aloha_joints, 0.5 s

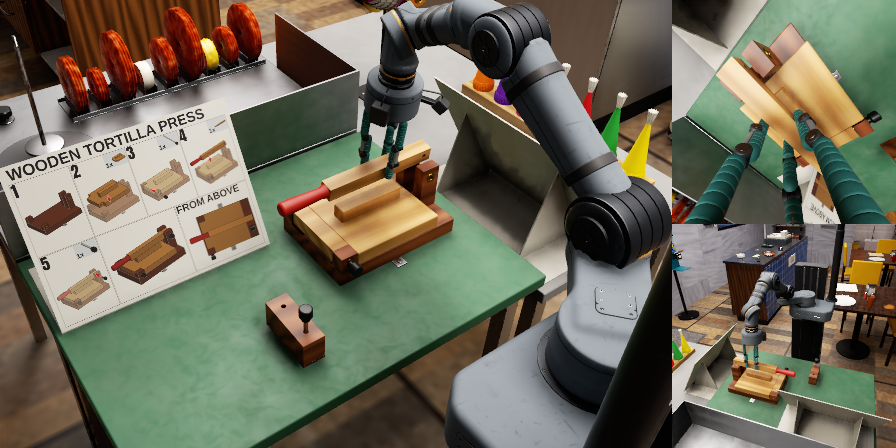R joints 49 -48 50 68 -17 64 -109, 668 -130 156, 14 0 -99, -99 -1 -14, 44. Torso joints 789. Base. Camera -218 619 993, 61 -45 -65, -58 -82 2
[0.863, -0.840, 0.866, 1.184, -0.298, 1.114, -1.903, 0.34, 0.789, 0.000, 0.000, 0.000]

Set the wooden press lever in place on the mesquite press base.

[0.723, -0.663, 0.963, 1.033, -0.363, 1.326, -2.018, 0.27, 0.789, 0.000, 0.000, 0.000]
